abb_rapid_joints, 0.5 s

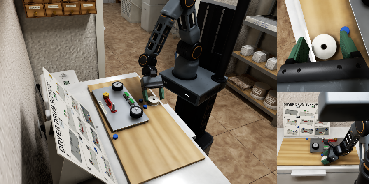R joints 6 17 137 85 44 36, 427 93 45, 32 66 -68, 90 -44 0, 70. Torso joints 458. Camera 1056 629 657, -57 -58 -58, -74 67 6
MoveAbsJ [5.7,17.5,136.7,84.7,43.7,36.1], vmax, fine, tool0;
g_MoveTo 70.3;
Set_torso [458.2];

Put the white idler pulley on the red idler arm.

MoveAbsJ [5.6,19.3,136.6,86.3,43.3,34.1], vmax, fine, tool0;
